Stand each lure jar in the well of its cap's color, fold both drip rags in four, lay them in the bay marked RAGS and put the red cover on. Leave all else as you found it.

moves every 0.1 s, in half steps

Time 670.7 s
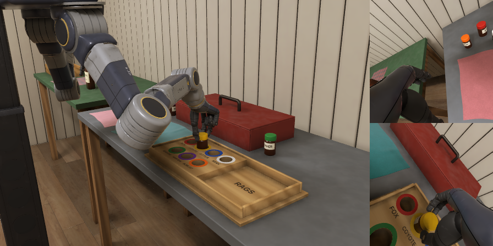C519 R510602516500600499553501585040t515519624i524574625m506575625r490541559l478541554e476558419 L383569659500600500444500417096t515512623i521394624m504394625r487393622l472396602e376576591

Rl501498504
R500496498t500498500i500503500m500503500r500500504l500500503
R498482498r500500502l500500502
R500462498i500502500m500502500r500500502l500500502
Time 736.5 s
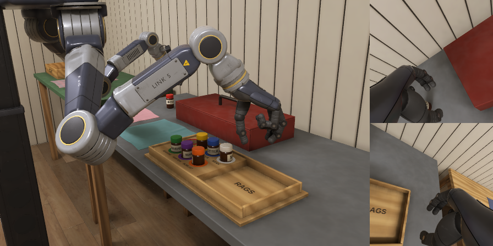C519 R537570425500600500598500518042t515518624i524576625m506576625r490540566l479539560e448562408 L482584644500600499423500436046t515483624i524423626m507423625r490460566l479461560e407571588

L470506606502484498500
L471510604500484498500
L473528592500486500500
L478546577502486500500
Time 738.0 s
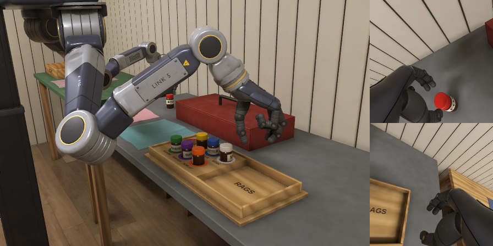C519 R537570425500600500598500518042t515518624i524576625m506576625r490540566l479539560e448562408 L476596670500600500433500426046t515483624i524423626m507423625r490460566l479461560e406566596

hold
hold
hold
L498516502
L500534502
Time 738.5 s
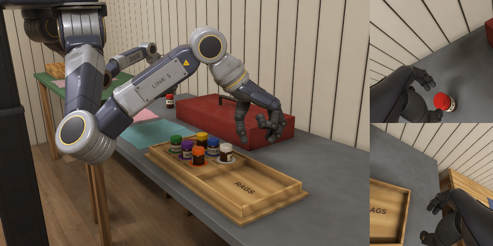C519 R537570425500600500598500518042t515518624i524576625m506576625r490540566l479539560e448562408 L476597670500600500433500426046t515483624i524423626m507423625r490460566l479461560e406566596

L500538500
L498532500
L496520499
hold
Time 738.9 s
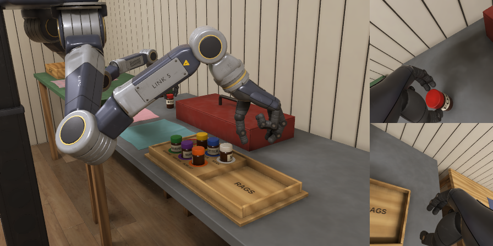C519 R537570425500600500598500518042t515518624i524576625m506576625r490540566l479539560e448562408 L476604670500600500433500426046t515483624i524423626m507423625r490460566l479461560e406567595

hold
Lt500495500i500505500m500505500
Lt500488500i500513500m500512500
Lt500494500i500507500m500506500
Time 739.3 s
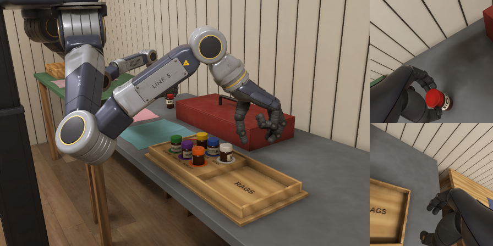C519 R537570425500600500598500518042t515518624i524576625m506576625r490540566l479539560e448562408 L476604670500600500433500426033t515478625i524430626m507430626r490460566l479461560e406567595

Lt501492499i499503499m500503499r500500499l500500499
Lt502481495i498506498m499505497r500500497l500500498
Lt503471490i498512496m499512495l501500497
Lt503472490i498514496m499513495r500500497
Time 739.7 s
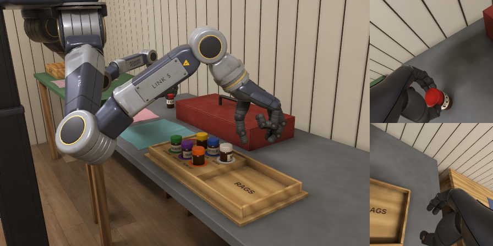C519 R537570425500600500598500518042t515518624i524576625m506576625r490540566l479539560e448562408 L476605670500600500433500426030t515474624i523429625m506430625r490460563l479461557e406567595

Lt502471490i498517495m500516494r500500497l501499497
Lt502472490r500500497
Lr500500497l500500498
Lr500500497l500500498
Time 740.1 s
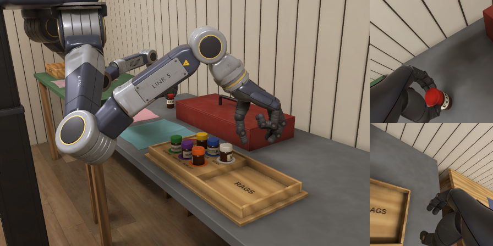C519 R537570425500600500598500518042t515518624i524575625m506576625r490540566l479539560e448562408 L476605670500600500433500426030t515474624i523430625m506430625r490460560l479461555e406567595

L498496500
L498482498i499516496m499515495r500499497l500499498
L499464494
L503444474500504498500e497498504
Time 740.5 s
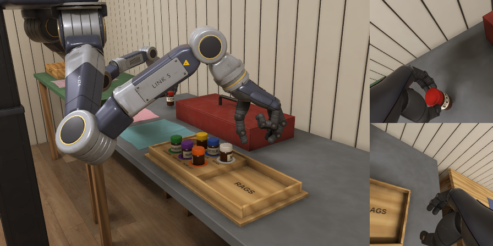C519 R537570425500600500598500518042t515518624i524575625m506576625r490540566l479539560e448562408 L476599668500600500432500426029t515474624i524430625m506430625r490459557l479460552e406567595

L508430449500508500500r499499499l500499499
L511438425500512500500
L516452409498516500500
L516460403498516502500r500498499l500499499
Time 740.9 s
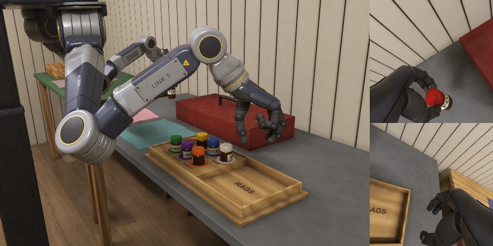C519 R537570425500600500598500518042t515518624i524575625m506576625r490540566l479539560e448562408 L479587651501600500426501433029t515474624i524430625m506430625r490459557l478459552e405570592

L518462402500516500500
L516466399500516500500
L517472397498518502500
L517480397498518502500
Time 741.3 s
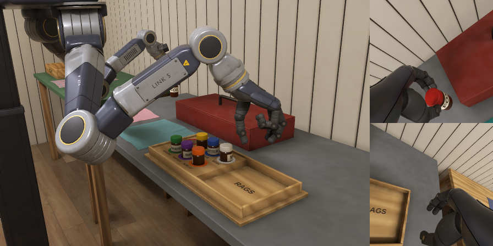C519 R537570425500600500598500518042t515518624i524576625m506576625r490540566l479539560e448562408 L483580629500600500418501443029t515474624i524430625m506430625r490457556l478458551e405573586

L517490395498516500500
L519496396498514500500
L517500395500514500500
L517502397500516500500
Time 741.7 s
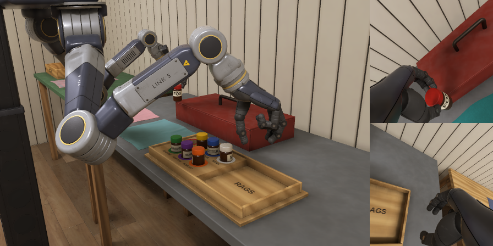C519 R537570425500600500598500518042t515518624i524576625m506576625r490540566l479539560e448562408 L488580606501600501412501453029t515474624i524430625m506430625r490457556l478458551e406577579

L517502397498518500500
L517504397498518500500
L517506397500518500500
L517508397500518502500
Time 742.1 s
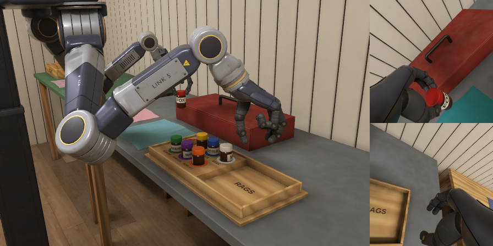C519 R537570425500600500598500518042t515518624i524576625m506576625r490540566l479539560e448562408 L492581583500600500406500465029t515474624i524430625m506430625r490457556l478458551e406578573

L517508397498518500500
L516508399498516500500e511500486
L516508399500516500500e517496489
L517506397500516500500
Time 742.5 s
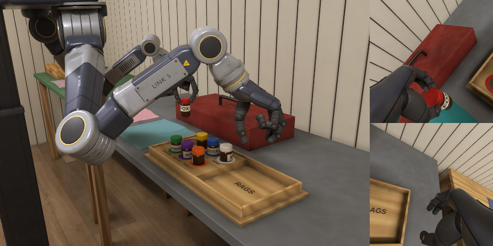C519 R537570425500600500598500518042t515518624i524576625m506576625r490540566l479539560e448562408 L496583560500600500403500478029t515474624i524430625m506430625r490457556l478458551e409578570

L517506397498516500500
L517506397498516500500
L516510401500516500500
L514524411500516498500
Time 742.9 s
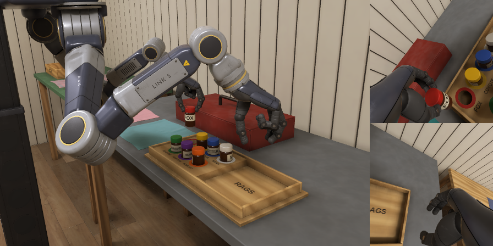C519 R537570425500600500598500518042t515518624i524576625m506576625r490540566l479539560e448562408 L501586537500600500401500490029t515474624i524430625m506430625r490457556l478458551e415576565

L510538429498512498500
L502542458498506500500
L499534485
L498518498
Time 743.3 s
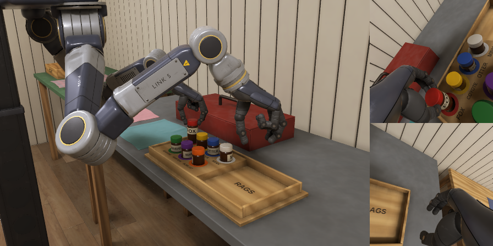C519 R537570425500600500598500518042t515518624i524576625m506576625r490540566l479539560e448562408 L502594529500600500400500494029t515474624i524430625m506430625r490457556l478458551e414577562

L498504502
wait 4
L496498501
hold
hold
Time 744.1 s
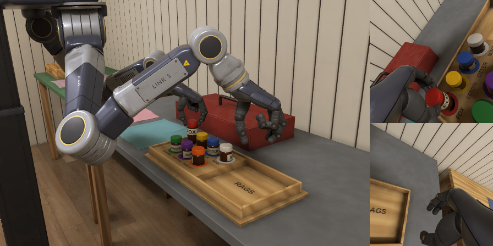C519 R537570425500600500598500518042t515518624i524576625m506576625r490540566l479539560e448562408 L502595529500600500400500494029t515474624i524430625m506430625r490457556l478458551e414578562

L498498502t501471490
hold
hold
L496500501
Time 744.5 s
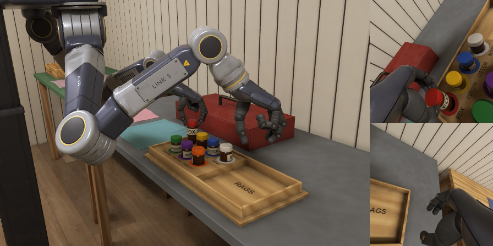C519 R537570425500600500598500518042t515518624i524575625m506576625r490540566l479539560e448562408 L502595529500600499400500494029t513474624i524431625m506430625r490457556l478458551e414578562

L494502499
L494504499
L496508499t504471490i497516495m500515494
L498508502
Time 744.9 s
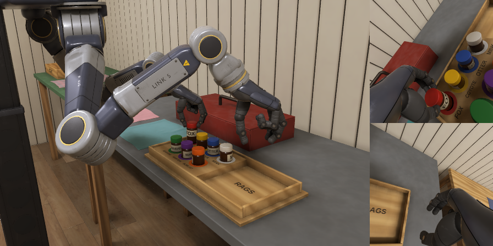C519 R537570425500600500598500518042t515518624i524575625m506576625r490540566l479539560e448562408 L502596529500600499400500494029t513474624i524431625m506430625r490457556l478458551e413578562

L498508502
L498508502
L498508500
L498508500
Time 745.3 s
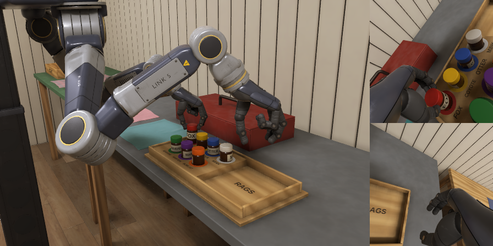C519 R537570425500600500598500518042t515518624i524576625m506576625r490540566l479539560e448562408 L502599529500600499400500494029t513475624i524431625m506430625r490457556l478458551e412579562

L496508501
L496510501t505471490
L498508502
L498508500
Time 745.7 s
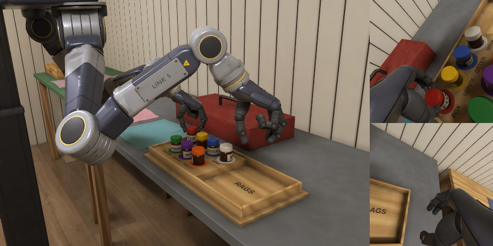C519 R537570425500600500598500518042t515518624i524576625m506576625r490540566l479539560e448562408 L502601529500600499400500494029t514475624i524431625m506430625r490457556l478458551e411579561

L498506500
L498504500
hold
L498500502t502485496i499508498m500507498
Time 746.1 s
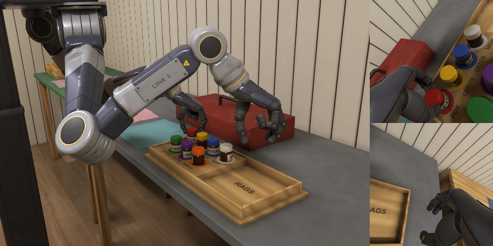C519 R537570425500600500598500518042t515518624i524576625m506576625r490540566l479539560e448562408 L502602529500600500400500494030t514475624i524431625m506430625r490457556l478458551e410580561

Lt499500500i500501500m500501500
Lt500501500i500498500m500498500
Lt500502500i500497500m500497500
Lt500502500i500496500m500496500
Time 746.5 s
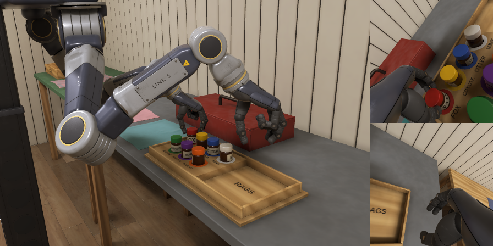C519 R537570425500600500598500518042t515518624i524576625m506576625r490540566l479539560e448562408 L502602529500600500400500494035t514478624i524428625m506428625r490457556l478458551e410580561

Lt500506500i500495500m500495500r500501502l500501501
Lt501506500i500497500m500497500r500503503l501503503
Lt501503500i500499500m500499500r500502506l500501504
Lr500501504l501502504
